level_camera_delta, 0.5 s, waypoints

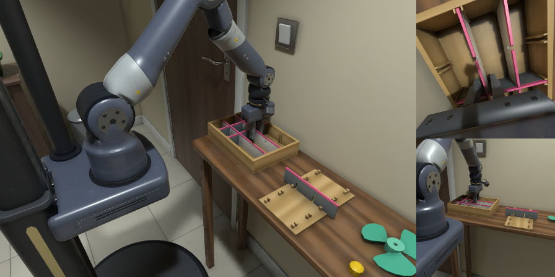R 158 549 826, 0 100 0, -86 0 -51, 24. Base. Camera 590, -2 56 83, 100 3 0

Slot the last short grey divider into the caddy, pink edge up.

R502459497 B500500500
